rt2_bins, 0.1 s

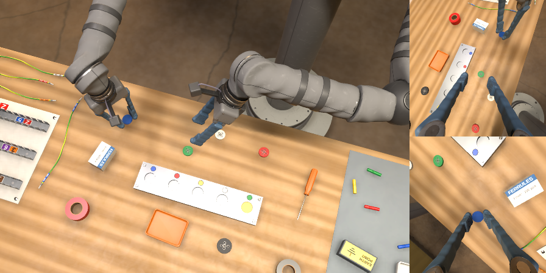R 676 -253 53, -8 16 -98, 92 -36 -14, 28. L 622 -36 149, 39 -31 -87, -85 -49 -21, 50. Camera 945 208 1147, -29 -21 -93, -55 83 -1

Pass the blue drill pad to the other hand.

0 128 139 130 134 133 117 203 128 128 128 128 128 128 153
